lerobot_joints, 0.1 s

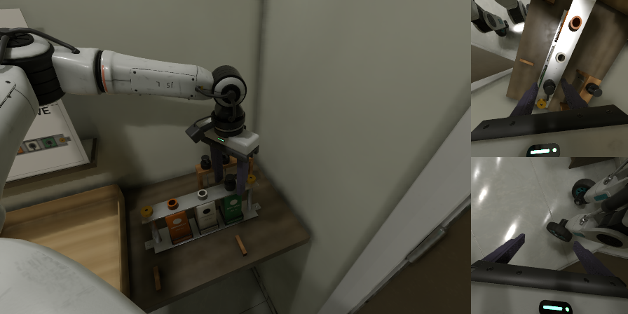R joints -48 5 27 59 -111 47 -16, -136 -317 484, 2 35 -94, 89 42 18, 128. L joints 104 51 -111 100 -83 79 -139, 474 271 945, 0 0 -100, 9 100 0, 61. Torso joints 391. Base. Head 32 40. Camera 142 45 1370, 65 41 -64, 53 -85 0
{"right_j1.pos": -48.0, "right_j2.pos": 5.3, "right_j3.pos": 27.4, "right_j4.pos": 58.8, "right_j5.pos": -111.2, "right_j6.pos": 47.5, "right_j7.pos": -16.3, "right_grip.pos": 100, "left_j1.pos": 104.3, "left_j2.pos": 50.8, "left_j3.pos": -111.3, "left_j4.pos": 99.6, "left_j5.pos": -82.9, "left_j6.pos": 78.6, "left_j7.pos": -138.6, "left_grip.pos": 48, "t1.pos": 391.5, "forward.pos": 0.0, "left.pos": 0.0, "turn_left.pos": 0.0, "pan.pos": 32.1, "tilt.pos": 40.1}

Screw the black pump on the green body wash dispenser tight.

{"right_j1.pos": -47.9, "right_j2.pos": 5.3, "right_j3.pos": 27.5, "right_j4.pos": 58.6, "right_j5.pos": -111.2, "right_j6.pos": 47.4, "right_j7.pos": -16.4, "right_grip.pos": 100, "left_j1.pos": 105.5, "left_j2.pos": 50.4, "left_j3.pos": -112.9, "left_j4.pos": 99.5, "left_j5.pos": -82.1, "left_j6.pos": 77.9, "left_j7.pos": -112.3, "left_grip.pos": 48, "t1.pos": 392.0, "forward.pos": 0.0, "left.pos": 0.0, "turn_left.pos": 0.0, "pan.pos": 32.0, "tilt.pos": 40.1}
